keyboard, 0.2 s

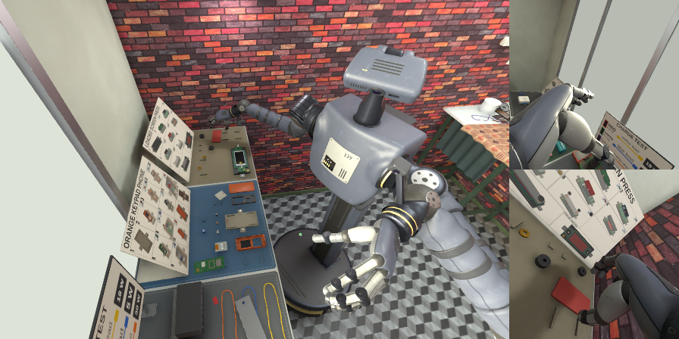R -199 860 1169, -26 93 24, -96 -25 -7, 69, tips 15 5 125, 24 88 125, 7 89 125, -10 41 66, -22 39 59. L 123 396 167, -92 38 -7, 7 35 93, 96, tips 15 12 123, 21 -106 124, 4 -106 125, -13 -107 122, -28 -104 102. Base. Camera 1805, 1 72 69, 100 -1 0

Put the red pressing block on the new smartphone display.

R> a4 f2 w6
